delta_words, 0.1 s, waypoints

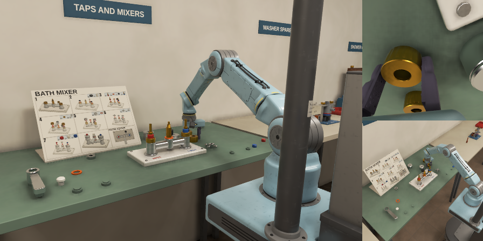R 41 376 1344, 0 100 0, -94 0 -35, 47. Base. Camera 397, 0 21 98, 100 -1 0

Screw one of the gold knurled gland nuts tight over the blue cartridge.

R up 1 cw 1 close 10 B500500500
